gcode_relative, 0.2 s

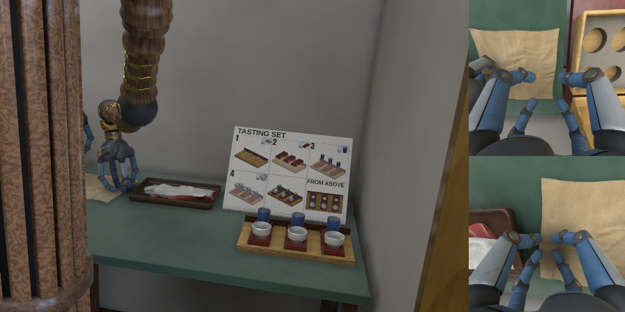R 673 80 21, 0 -13 -99, 73 67 -9, 33, tips 0 -26 179, 27 0 179, 0 27 179, -26 0 179. L 685 283 125, 0 0 -100, -68 74 0, 67, tips 0 43 179, 43 0 179, 0 -43 179, -44 0 179. Base. Camera -776 -558 617, 95 14 -28, 17 -98 6

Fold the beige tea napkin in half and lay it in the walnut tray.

T1 G91 G1 X0.0 Y0.0 Z0.0 A0.0 B0.0 C0.0 S28.9
T1 M100 (thumb) 0.0 3.0 -0.9
T1 M100 (index) 1.0 0.0 -0.9
T1 M100 (middle) 0.0 -3.3 -0.9
T1 M100 (ring) 2.5 0.0 -1.4
T2 G91 G1 X0.0 Y0.0 Z0.0 A0.0 B0.0 C0.0 S67.2
